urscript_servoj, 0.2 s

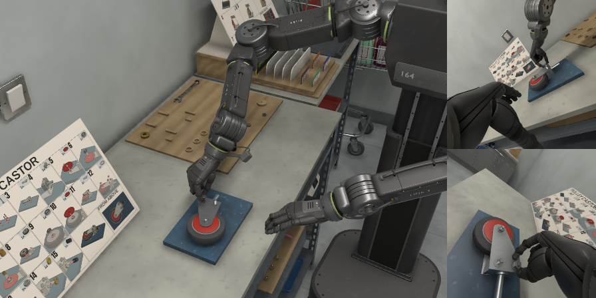R joints 55 66 -79 87 41 -45 63, 555 -429 71, 0 0 -100, 93 -35 0, 0, tips 3 30 104, 24 47 105, 6 38 59, -8 34 53, -18 33 47. L joints 75 1 -103 56 104 -18 -23, 589 -168 116, 12 -27 -96, -41 87 -29, 81, tips 13 10 103, 18 -89 104, 3 -90 105, -11 -90 102, -24 -88 86. Torso joints 835. Base. Camera 1316 100 938, -68 -41 -61, -52 85 0
servoj([0.9675, 1.1508, -1.3858, 1.5147, 0.7192, -0.7860, 1.1046]) # right
rq_move(255) # right
set_thumb([0.003, 0.030, 0.104]) # right
set_index([0.024, 0.047, 0.105]) # right
set_middle([0.006, 0.038, 0.059]) # right
set_ring([-0.008, 0.034, 0.053]) # right
set_little([-0.018, 0.033, 0.047]) # right
servoj([1.3048, 0.0128, -1.7981, 0.9716, 1.8152, -0.3095, -0.4028]) # left
rq_move(0) # left
set_thumb([0.013, 0.010, 0.103]) # left
set_index([0.018, -0.089, 0.104]) # left
set_middle([0.003, -0.090, 0.105]) # left
set_ring([-0.011, -0.090, 0.102]) # left
set_little([-0.024, -0.088, 0.086]) # left
set_torso([0.835])
set_base([0.000, 0.000, 0.0000])

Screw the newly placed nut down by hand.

rq_move(254) # right
set_thumb([0.015, 0.043, 0.101]) # right
set_index([0.017, 0.033, 0.100]) # right
set_middle([0.006, 0.038, 0.058]) # right
set_little([-0.018, 0.034, 0.047]) # right
servoj([1.3044, 0.0129, -1.7974, 0.9713, 1.8157, -0.3099, -0.4038]) # left
set_base([0.000, 0.000, 0.0004])
